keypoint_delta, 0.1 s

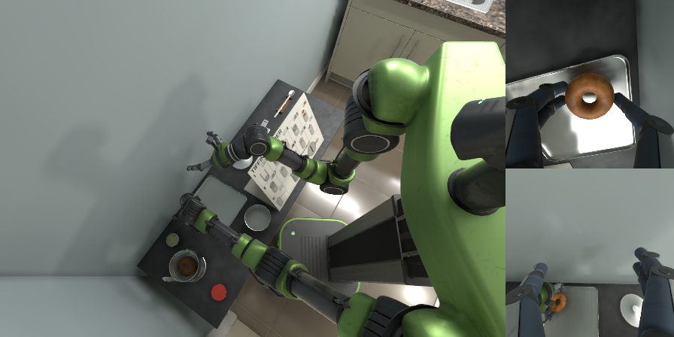R -218 837 411, -75 53 39, 47 0 89, 126, tips 0 -73 145, 12 72 147, -12 72 147. L -291 1122 264, -1 100 0, -60 -1 80, 65, tips 0 42 145, 12 -39 146, -12 -41 147. Base. Camera 1937, -4 92 38, 100 4 0

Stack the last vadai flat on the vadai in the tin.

R500500500t500501500i500499500m500500500 L506454491510500489490500510t500492499i500506499m500509499 B500500500
